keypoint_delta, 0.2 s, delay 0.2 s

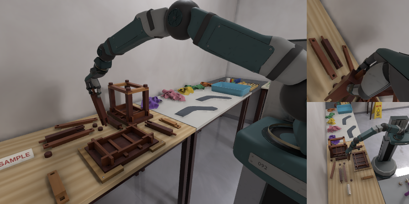R -295 215 724, 5 99 9, -88 0 47, 14, tips 16 27 124, 16 69 125, 7 44 63. Base. Camera 1267, 0 33 94, 100 0 0

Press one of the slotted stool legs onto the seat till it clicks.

R499500499488500508513500494t501513497i501488497m500500500 B491500502
